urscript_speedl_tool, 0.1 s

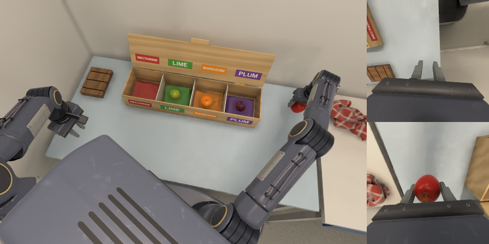R 530 892 509, 2 99 11, -98 0 20, 61. L -392 761 328, 1 100 0, -39 0 -92, 26. Base. Camera 1003, 0 90 43, 100 0 0

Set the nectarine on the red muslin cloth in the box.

speedl(in_tool([0.007, 0.047, -0.098, 0.00, 0.00, 0.00]), a=5) # right
rq_move(120) # right
speedl(in_tool([0.014, -0.003, 0.000, 0.00, 0.00, 0.00]), a=5) # left
rq_move(195) # left
set_base([0.000, 0.000, 0.00])
